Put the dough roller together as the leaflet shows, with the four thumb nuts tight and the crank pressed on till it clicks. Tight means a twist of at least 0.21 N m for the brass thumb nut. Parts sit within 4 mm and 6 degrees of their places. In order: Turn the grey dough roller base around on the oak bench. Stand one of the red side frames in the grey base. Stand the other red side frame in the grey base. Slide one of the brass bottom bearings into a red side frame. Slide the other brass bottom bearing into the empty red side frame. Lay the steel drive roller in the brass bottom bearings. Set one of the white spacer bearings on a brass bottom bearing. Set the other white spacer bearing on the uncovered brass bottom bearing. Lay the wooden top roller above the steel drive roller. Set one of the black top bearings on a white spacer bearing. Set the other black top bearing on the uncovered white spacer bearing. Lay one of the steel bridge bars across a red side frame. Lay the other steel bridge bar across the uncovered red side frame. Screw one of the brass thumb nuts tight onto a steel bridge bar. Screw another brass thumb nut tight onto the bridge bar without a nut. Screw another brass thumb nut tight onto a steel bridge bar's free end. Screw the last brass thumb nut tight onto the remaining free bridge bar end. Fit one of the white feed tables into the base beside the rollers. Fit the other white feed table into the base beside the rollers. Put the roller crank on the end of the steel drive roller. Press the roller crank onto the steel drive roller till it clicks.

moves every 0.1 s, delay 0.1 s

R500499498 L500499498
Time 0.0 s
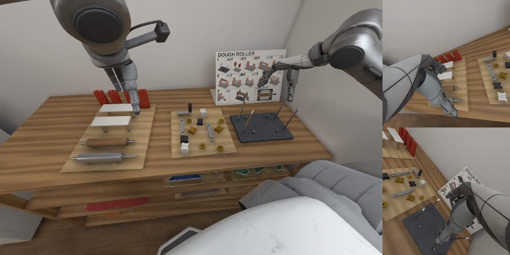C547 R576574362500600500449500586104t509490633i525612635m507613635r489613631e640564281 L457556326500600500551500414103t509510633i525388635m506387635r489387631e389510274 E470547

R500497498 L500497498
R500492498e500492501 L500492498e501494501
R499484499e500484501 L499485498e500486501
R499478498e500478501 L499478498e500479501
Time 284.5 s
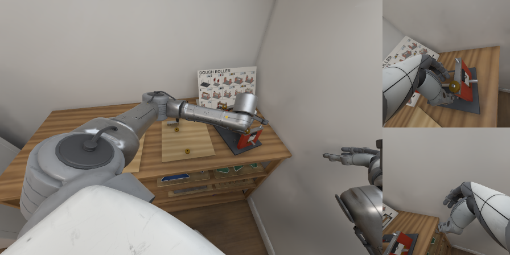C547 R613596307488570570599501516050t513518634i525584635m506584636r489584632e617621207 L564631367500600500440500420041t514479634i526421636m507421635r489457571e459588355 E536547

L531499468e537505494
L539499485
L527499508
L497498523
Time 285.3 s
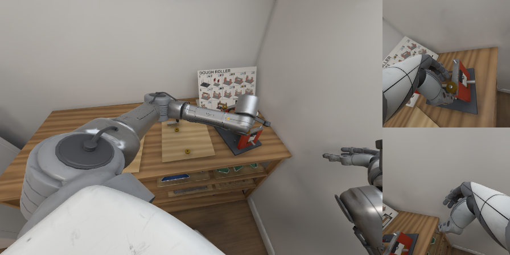C547 R614596306488570570599501516050t513518634i525584635m506584636r489584632e618621206 L567631364501600500440500420041t514478634i526421636m507421635r489457571e463589354 E536547

hold
L501499498
L499499499
L497499500
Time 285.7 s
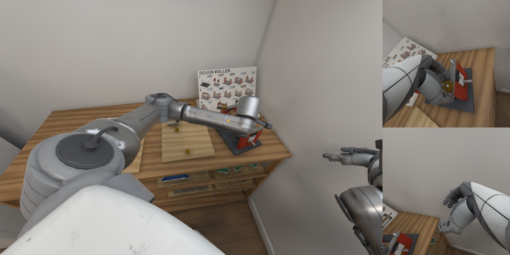C547 R613597307488570570599501516050t513518634i525584635m506584636r489584632e617621206 L567631362500600500440500420040t514478634i526421636m507421635r489457571e463590354 E536547

L489500506e491495503
L481500511
L480500505
L488500491
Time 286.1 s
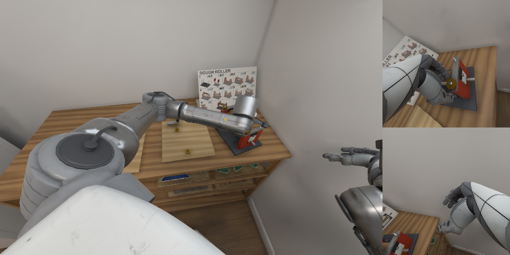C547 R614597307488570570599501516050t513518634i525584635m506584636r489584632e617621206 L564631365500600500440500420040t514478634i526421636m507421635r489457571e459588355 E536547

L511499477
L532499472
L538499486500501501500
L526499509
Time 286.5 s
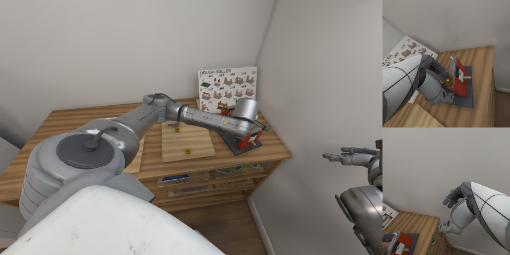C547 R614596306488571570599501516050t513518634i525584635m506584636r489584632e618621206 L567631359501600500441500419043t514478634i525418636m506417636r489457571e464590353 E536547

L495498527e493490506
L468499531e467491508
L461499512e464497505
L472499489e479503500
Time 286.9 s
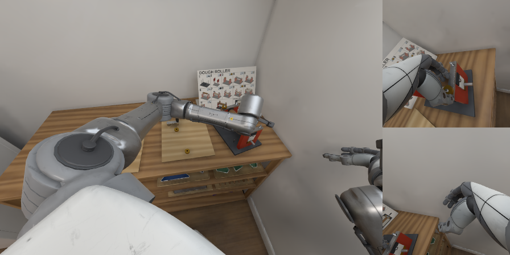C547 R613596307488570570599501516050t513518634i525584635m506584636r489584632e617621207 L565631367500600500440500420042t514479634i526421636m507421635r489457571e458588356 E536547

L504499470e511507496
L531499467e537507494
L539499485e540502495
L527500508e524497498
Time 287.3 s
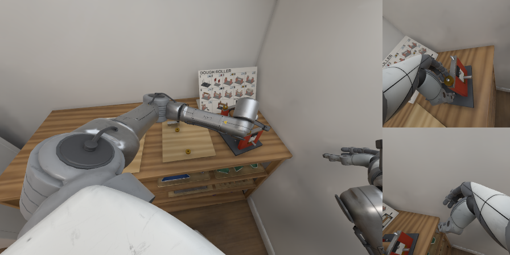C547 R614596307488571570599501516050t513518634i525584635m506584636r489584632e618621206 L567631359500600500440500420044t514478634i525418636m506417636r489457571e464590354 E536547

L497498523e495494503
L473498523e474496505
L476498508e480499503
L492499493e498501500
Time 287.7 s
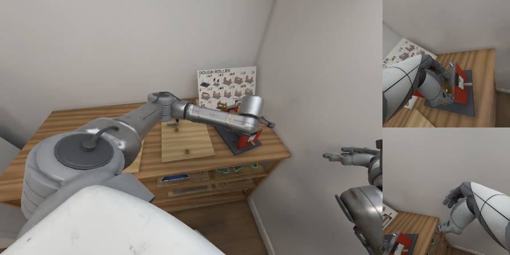C547 R613596307488570570599501516050t513518634i525584635m506584636r489584632e617621207 L568631365500600500440500420043t514480634i526421636m507421635r489457571e463588355 E536547

L504500487
hold
hold
hold
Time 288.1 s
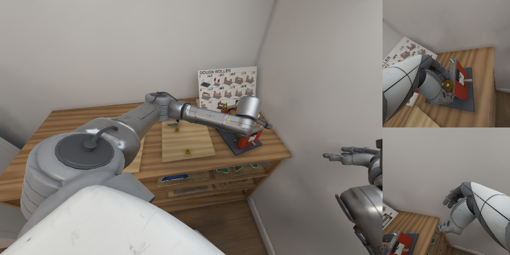C547 R614596307488570570599501516050t513518634i525584635m506584636r489584632e617621207 L567631362500600500440500420040t514478634i526421636m507421635r489457571e463589355 E536547

hold
hold
L499499500
hold
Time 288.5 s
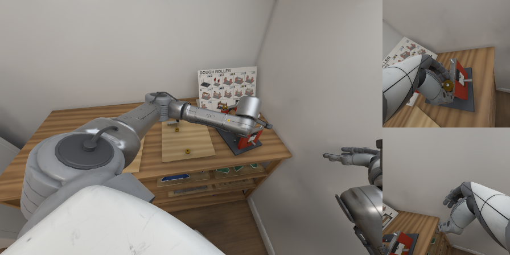C547 R614596307488570570599501516050t513518634i525584635m506584636r489584632e617621206 L567631362500600500440500420040t514478634i526421636m507421635r489457571e463588355 E536547

hold
hold
L499500499t500499500i500502500m500502500
L500501498t501496500i500505500m500505500
Li500505500m500505500
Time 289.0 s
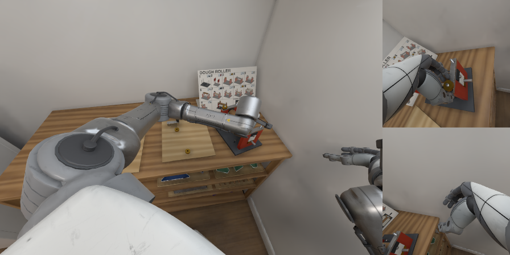C547 R614596307488570570599501516050t513518634i525584635m506584636r489584632e617621207 L567631362500600500440500420040t514477634i526422636m507421635r489457571e463588355 E536547

Lt501496500i500505500m500505500
Lt501496500i500506500m500505500
Lt501496500i500506500m500505500
Lt501496500i500506500m500505500
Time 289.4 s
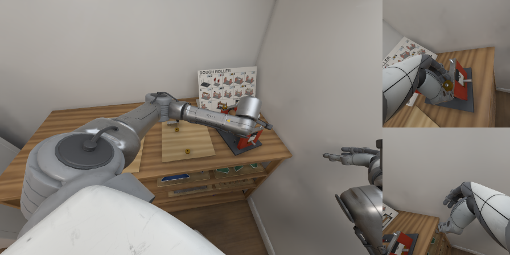C547 R614596307488570570599501516050t513518634i525584635m506584636r489584632e617621207 L567631362500600500440500420026t515472634i526429636m507429635r489457571e463589355 E536547

Lt501496500i500506500m500501500
Lt501492498i499505498m500504498r500500499
L499500499t502475491i498513495m500512494r500500497
Lt505460482i497521491m499519490
Lt505458480i496523491m499521490r500500497
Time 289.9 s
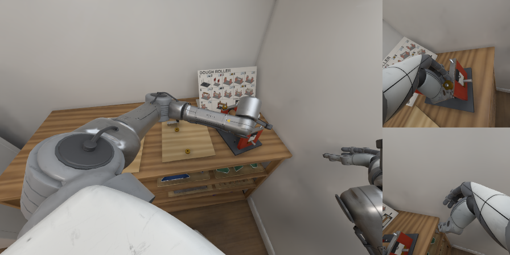C547 R614596307488570570599501516050t513518634i525584635m506584636r489584632e617621207 L567631362500600500440500420021t515469634i526432635m507431635r489457570e463589355 E536547

Lt505457480i496523491r500500497
Lt505458480r500500497
L500499499500499500500t505458479r500500497
L500499498500500500500t505458479r500499497
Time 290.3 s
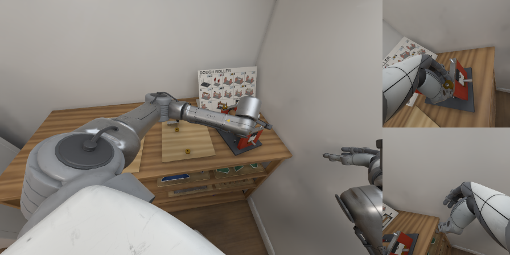C547 R614596307488570570599501516050t513518634i525584635m506584636r489584632e617621206 L567631362500600500440500420019t516468634i528433635m508432634r489457566e463589354 E536547

L500499498500506500500t505458479r500499497
L500499498500512500500t505458479r500499497
L500499498500515500500t506458479r500499498
L500499498500516500500t506458479i494524490
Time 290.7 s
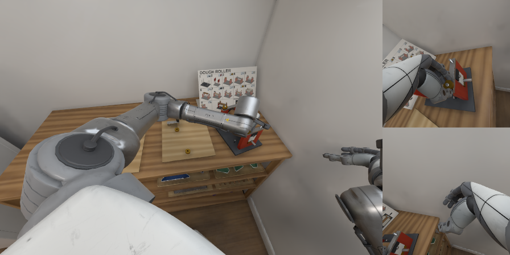C547 R614596307488570570599501516050t513518634i525584635m506584636r489584632e617621206 L567631362500600500434500424019t516468634i528432635m508433634r489456562e462588355 E536547

L500499497500516499500t506458479m498519491r500498499
L500499497500516499500t506458479
L500499497500516500500t506458479
L500499497499516500500t506458479
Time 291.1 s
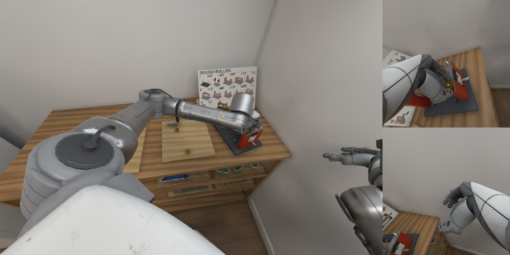C547 R614596306488570570599501516050t513518634i525584635m506584636r489584632e617621206 L567631362501600501420501440018t516467634i526431636m507434634r489454561e457586356 E536547

L500499496499517500500t506458479i495526489
L500499496500517500500t506458479m498517492e496488504
L500499496500517500500t506459479e498485505
L500499497500516500500t505459479e499487504
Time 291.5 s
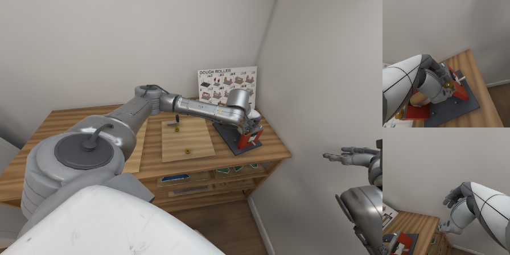C547 R614596306488571570599501516050t513518634i525584635m506584636r489584632e617621206 L567631362501600500409501458019t516467634i522430636m506435634r489453560e454582357 E536547

L500499498500516500500t505459480i501528489
L500499498500516500500t505459480i502529488
L500499498500517501500t504459480m502515492
L500499497500517501500t504459480i498528489
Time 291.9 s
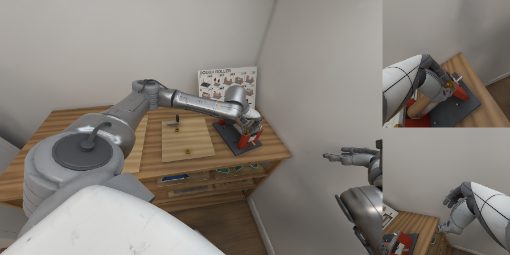C547 R614596306488570570599501516050t513518634i525584635m506584636r489584632e617621206 L567632362501600500402501478018t516467633i524430636m503435634r489453560e453577359 E536547

L500499498500517500500t504460480i491521491m502517491
L500499498500516500500t504460480
L500499498500516500500t504460480i494524490
L500499498500515500500t503460480
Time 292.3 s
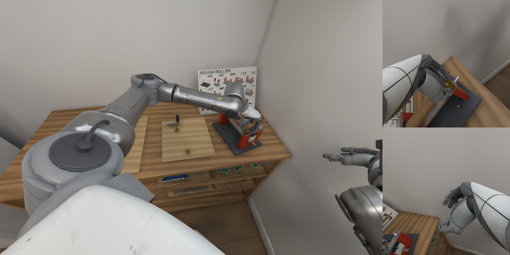C547 R614596307488570570599501516050t513518634i525584635m506584636r489584632e617621206 L567632362501600500400501500017t516466633i526431635m503434634r489453560e454572360 E536547

L500499498500510500500t503460480i496526489
L500499498500505500500t503460480
Lt503460480
Lt502460480
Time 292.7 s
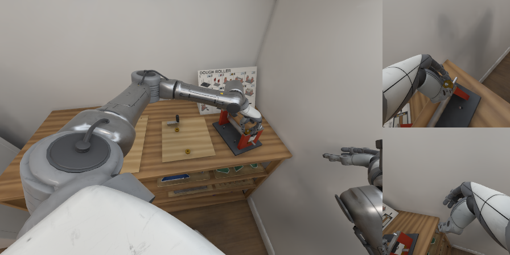C547 R614596307488571570599501516050t513518634i525584635m506584636r489584632e617621206 L567632362501600500401501514017t516466633i524431636m503434634r489453560e455570361 E536547

Lt501469487i498521493m502515493
Lt500489497i500507498m501505498
L500500498500501501500t500501500i499500500m500499500
Li499499500
L500499498i499499500m500499500
L499493498t500500499i500499500
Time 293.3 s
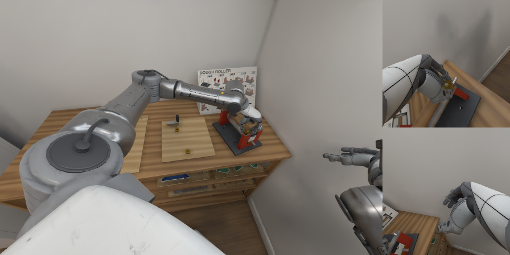C547 R614596307488570570599501516050t513518634i525584635m506584636r489584632e617621206 L567632362501600500401501514022t515469634i524429636m502432635r489453560e455570361 E536547

L497486498t500501500i500497500m500498500
L486481498500497500500t499506500i500494500m501494500r500501503
L472482497500493500500t498509500i501492499m502489499r500501506
L457490496500489500500t499507500i501495499m503492500r500501506
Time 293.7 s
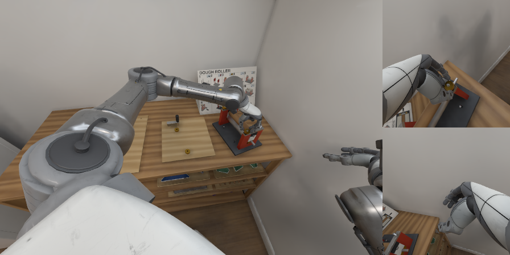C547 R613597306488570570599501516050t513518634i525584635m506584636r489584632e617621206 L562626362500600500401500510034t514475633i525423636m503425635r489454564e448566361 E536547

L448498495500487500500i501498500m503496501r500501506
L441505496500484501500t500501501r500502504
L439509496500482501500m502500500r500502503
L438512497500481501500r500501502
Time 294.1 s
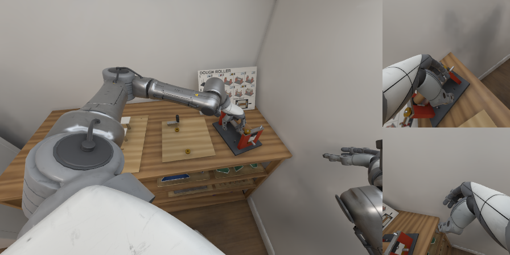C547 R614596307488570570599501516050t513518634i525584635m506584636r489584632e617621206 L543626360500600500400500492041t514478634i526421636m506421636r489456570e432566359 E536547

L439515496499481501500
L443518496499482500500e450499477
L446523496500483500500
L451528495500486501500
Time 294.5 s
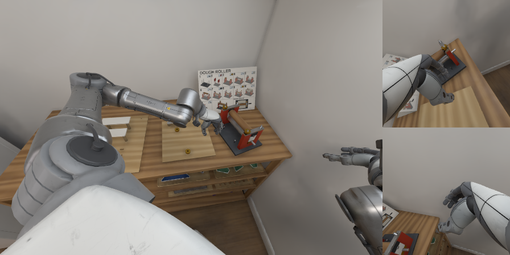C547 R614596307488570570599501516050t513518634i525584635m506584636r489584632e618621206 L518633359501600500406501466041t514478634i526421636m507421635r489457571e409567350 E536547

L457533494500489501500
L461537493500491501500
L463537492500492501500
L468533493500494501500
